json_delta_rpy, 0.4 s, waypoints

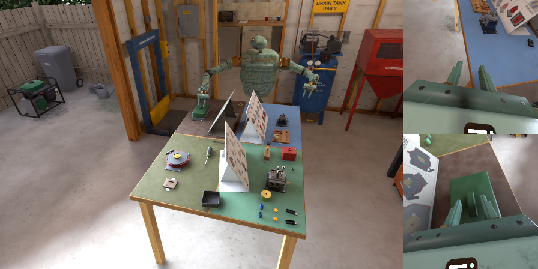R 597 -491 90, 80 -3 -60, -4 -100 0, 43. L 324 464 129, 76 -28 -58, -35 -94 0, 38. Base. Camera 2567 91 1150, -79 -24 -56, -26 97 -5

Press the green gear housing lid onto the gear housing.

{"right": {"position": {"x": -33.0, "y": 1.5, "z": 55.0}}, "left": {"position": {"x": -0.3, "y": 0.4, "z": -0.3}}, "base": {"forward": 0.0, "left": 0.2, "turn_left": 0.0}}
